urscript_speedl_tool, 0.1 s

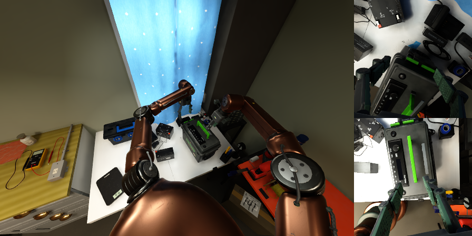R 235 629 501, -12 97 21, 85 -1 53, 51. L 72 732 712, 7 99 -11, 77 2 63, 103. Camera 1010, 0 74 68, 100 0 0

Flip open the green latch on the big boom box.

speedl(in_tool([0.001, 0.012, 0.081, 0.04, 0.00, 0.27]), a=5) # right
rq_move(162) # right
speedl(in_tool([0.034, 0.094, 0.125, 0.02, -0.07, 0.50]), a=5) # left
rq_move(65) # left
